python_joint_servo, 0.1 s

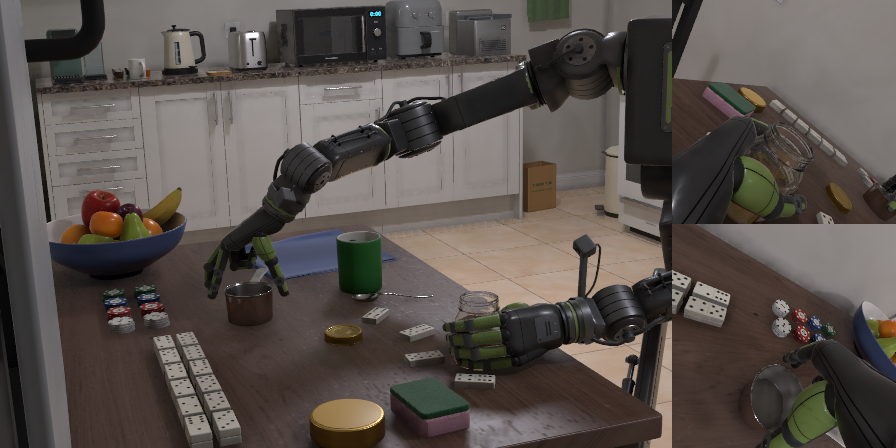R joints 32 66 -30 69 36 -70 67, 466 -662 50, 0 0 -100, 36 -93 0, 96, tips 15 -12 123, 23 105 125, 6 106 125, -10 41 66, -21 39 60. L joints 44 -9 -80 50 82 15 41, 507 -283 48, 1 -98 -19, -99 1 -13, 43, tips 15 -12 126, 21 -74 124, 4 -66 126, -12 -72 122, -27 -79 109. Torso joints 368. Camera 1690 157 507, -86 -46 -24, -46 89 -4
right.servo_j([0.564, 1.155, -0.520, 1.196, 0.625, -1.227, 1.170])
right.gripper.move(0.096)
right.move_thumb(0.015, -0.012, 0.123)
right.move_index(0.023, 0.105, 0.125)
right.move_middle(0.006, 0.106, 0.125)
right.move_ring(-0.010, 0.041, 0.066)
right.move_little(-0.021, 0.039, 0.060)
left.servo_j([0.773, -0.151, -1.404, 0.876, 1.432, 0.265, 0.719])
left.gripper.move(0.043)
left.move_thumb(0.015, -0.012, 0.126)
left.move_index(0.021, -0.074, 0.124)
left.move_middle(0.004, -0.066, 0.126)
left.move_ring(-0.012, -0.072, 0.122)
left.move_little(-0.027, -0.079, 0.109)
torso.move(0.368)

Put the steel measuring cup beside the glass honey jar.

right.servo_j([0.565, 1.154, -0.520, 1.195, 0.625, -1.227, 1.168])
right.gripper.move(0.088)
right.move_thumb(0.015, -0.003, 0.125)
right.move_index(0.023, 0.100, 0.126)
right.move_middle(0.006, 0.101, 0.125)
right.move_little(-0.022, 0.039, 0.059)
left.servo_j([0.774, -0.151, -1.408, 0.875, 1.431, 0.265, 0.729])
left.gripper.move(0.028)
left.move_thumb(0.015, -0.045, 0.122)
left.move_index(0.020, -0.057, 0.122)
left.move_middle(0.005, -0.058, 0.123)
left.move_ring(-0.011, -0.066, 0.120)
left.move_little(-0.026, -0.075, 0.109)
